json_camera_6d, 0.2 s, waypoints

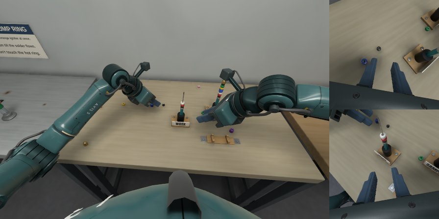R 129 20 475, -47 25 85, 68 -51 52, 30. L -41 -35 598, 48 30 82, 60 57 -56, 30. Base. Head 5 45. Camera 473, 0 -70 -71
{"right": {"position": [0.129, 0.020, 0.475], "rotation": [-0.567, -0.821, -0.068, 0.680, -0.512, 0.525], "gripper": 0.030}, "left": {"position": [-0.041, -0.035, 0.598], "rotation": [0.634, -0.767, -0.097, 0.603, 0.570, -0.558], "gripper": 0.030}, "base": [0.000, 0.000, 0.000], "head": [0.091, 0.791]}

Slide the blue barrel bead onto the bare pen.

{"right": {"position": [0.129, 0.020, 0.475], "rotation": [-0.575, -0.816, -0.068, 0.671, -0.517, 0.531], "gripper": 0.030}, "left": {"position": [-0.067, -0.036, 0.628], "rotation": [0.597, -0.799, -0.079, 0.654, 0.541, -0.529], "gripper": 0.030}, "base": [0.000, 0.000, 0.000], "head": [0.101, 0.789]}
